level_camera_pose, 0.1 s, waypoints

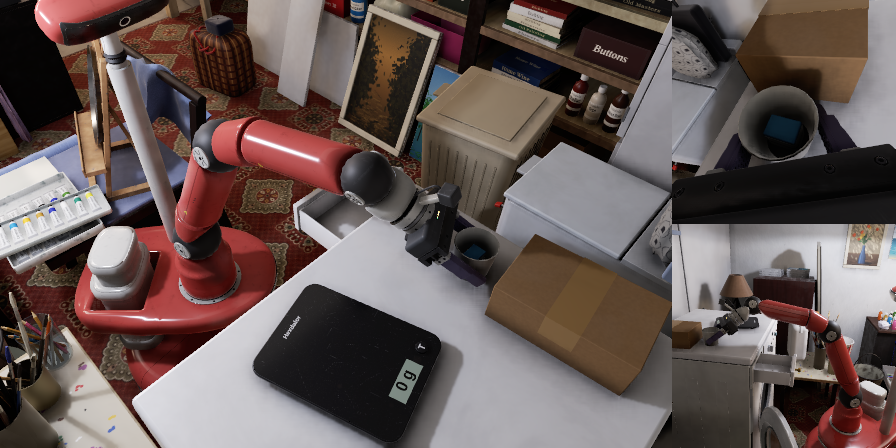R 216 636 519, 79 56 -24, -29 0 -96, 66. Camera 1511, -1 73 69, 100 1 0
R554659380579556476471500404066

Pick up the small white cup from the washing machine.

R554658380579556476471500404057
